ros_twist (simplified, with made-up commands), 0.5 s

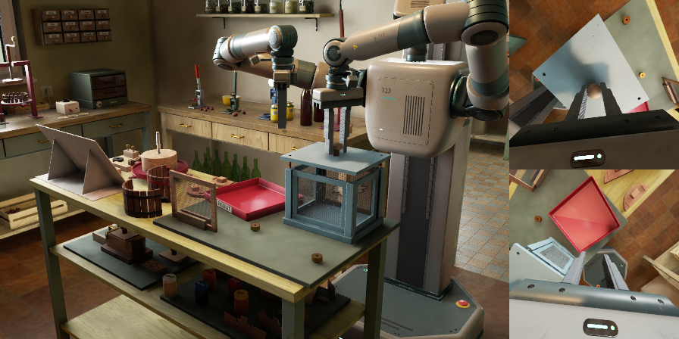R 421 -261 262, 0 0 -100, -82 -57 0, 42. L 499 -17 236, 0 0 -100, 89 -46 0, 32. Base. Camera 1662 681 611, -72 -62 -31, -65 76 -1

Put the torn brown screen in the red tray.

right_twist: {linear: {x: 0.001, y: 0.202, z: -0.011}, angular: {x: 0.00, y: 0.00, z: -0.50}}
right_gripper: {position: 0.042}
left_twist: {linear: {x: 0.184, y: 0.083, z: 0.017}, angular: {x: 0.00, y: 0.00, z: 0.00}}
left_gripper: {position: 0.015}
cmd_vel: {linear: {x: 0.000, y: 0.000}, angular: {z: 0.000}}
